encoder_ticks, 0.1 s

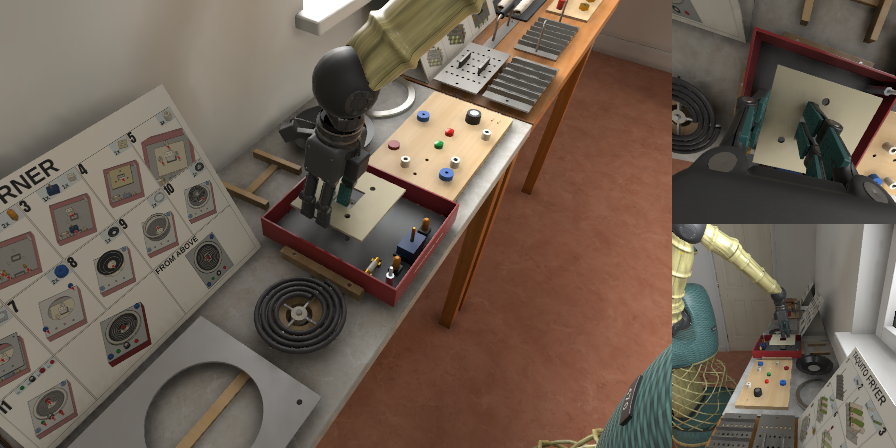R joints 145 17 32 114 -49 -45 56, 681 -75 89, 14 0 -99, -1 -100 0, 46. Torso joints 465. Camera 355 396 664, 37 -57 -74, -83 -56 1
3700,2236,2411,3345,1485,1540,2685,46,465

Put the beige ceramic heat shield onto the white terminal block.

3699,2234,2409,3345,1484,1543,2686,37,465
